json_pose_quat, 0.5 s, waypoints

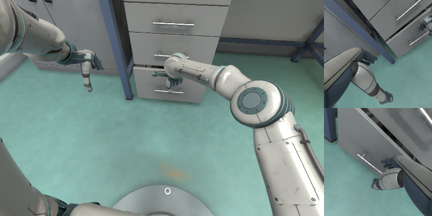R 663 72 233, -19 -1 -98, 98 8 -19, 59, tips 18 47 118, 23 121 110, 4 120 119, -14 120 112, -32 108 94. L 497 335 427, 0 0 -100, -99 -12 0, 93, tips 15 10 122, 21 -103 119, 4 -105 123, -13 -106 119, -28 -102 98. Camera 124 15 786, 61 12 -79, 19 -98 0
{"right": {"position": [0.663, 0.072, 0.233], "rotation": [0.067, -0.676, -0.731, 0.071], "gripper": 0.059, "thumb": [0.018, 0.047, 0.118], "index": [0.023, 0.121, 0.110], "middle": [0.004, 0.120, 0.119], "ring": [-0.014, 0.120, 0.112], "little": [-0.032, 0.108, 0.094]}, "left": {"position": [0.497, 0.335, 0.427], "rotation": [0.001, -0.749, 0.663, 0.000], "gripper": 0.093, "thumb": [0.015, 0.010, 0.122], "index": [0.021, -0.103, 0.119], "middle": [0.004, -0.105, 0.123], "ring": [-0.013, -0.106, 0.119], "little": [-0.028, -0.102, 0.098]}}

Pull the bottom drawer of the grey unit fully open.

{"right": {"position": [0.678, 0.081, 0.169], "rotation": [0.066, -0.679, -0.728, 0.068], "thumb": [0.022, 0.047, 0.119], "middle": [0.004, 0.121, 0.119], "little": [-0.032, 0.108, 0.093]}, "left": {"rotation": [0.000, -0.749, 0.663, 0.000]}}
